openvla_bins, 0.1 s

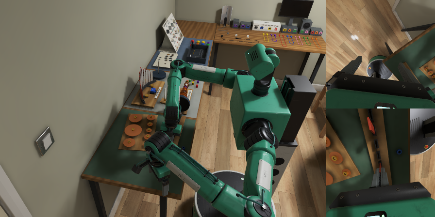R 42 189 1435, -2 78 62, 97 17 -19, 3. L -20 285 981, -1 78 62, -46 -55 69, 110. Base. Camera 1116, 1 -78 -62

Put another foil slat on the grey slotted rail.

128 125 125 128 128 128 1 128 128 128 128 128 128 255 128 128 128
